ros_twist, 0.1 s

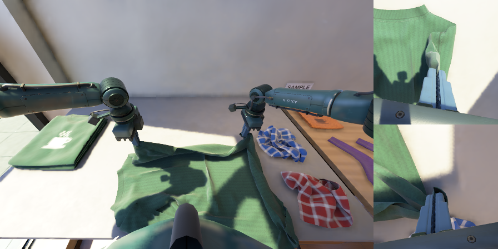R 582 -267 872, 6 0 -100, 100 0 6, 2. L 464 184 949, 10 -1 -99, 99 1 10, 3. Base. Head 0 41. Camera 113 0 1337, 75 0 -66, 0 -100 0

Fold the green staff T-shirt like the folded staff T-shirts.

right_twist: {linear: {x: 0.025, y: -0.008, z: 0.018}, angular: {x: 0.00, y: -0.19, z: -0.01}}
right_gripper: {position: 0.000}
left_twist: {linear: {x: 0.118, y: 0.019, z: 0.064}, angular: {x: 0.00, y: -0.25, z: 0.00}}
left_gripper: {position: 0.000}
cmd_vel: {linear: {x: 0.000, y: 0.000}, angular: {z: 0.00}}
head: {pan: 0.00, tilt: 0.00}
